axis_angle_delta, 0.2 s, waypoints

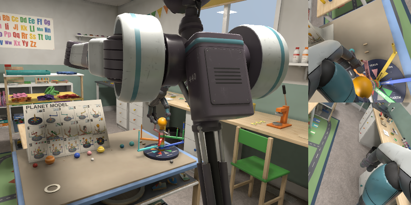R 884 -410 351, 1 0 -100, 100 0 1, 119, tips 21 -14 152, 30 130 154, 6 130 155. L 569 -79 204, -34 -18 -92, -72 -58 38, 58, tips 21 -19 153, 34 -97 154, 9 -97 154. Camera -546 316 536, 94 -29 -20, -29 -96 3

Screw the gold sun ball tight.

right position: 0.1 0.0 0.0; rotation: -0.18 0.87 -0.47 0.3; thumb: 0.0 0.0 0.0; index: 0.0 0.0 0.0; middle: 0.0 0.0 0.0
left position: -0.1 0.1 0.0; rotation: 0.08 0.00 1.00 14.5; gripper: 5.1; thumb: 0.0 -0.5 0.0; index: 0.0 0.5 0.0; middle: 0.0 0.4 0.0
